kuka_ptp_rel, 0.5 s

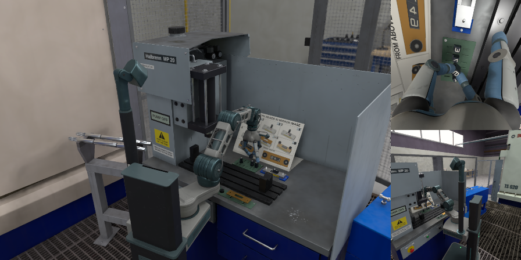R joints 23 -16 41 68 -1 71 -137, 689 -129 86, 0 0 -100, -64 77 1, 10, tips 0 -15 156, 105 0 153, 0 14 156, -106 0 152. Torso joints 572. Base. Camera -967 -645 1034, 80 43 -42, 46 -89 -4

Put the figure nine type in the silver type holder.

PTP_REL {A1 -2.35, A2 10.30, A3 -1.34, A4 1.03, A5 -0.44, A6 0.31, A7 46.90}
GRIP(0.0)
SET_index({index_x -8.6, index_y 0.0, index_z 4.5})
SET_ring({ring_x 8.5, ring_y 0.0, ring_z 4.3})
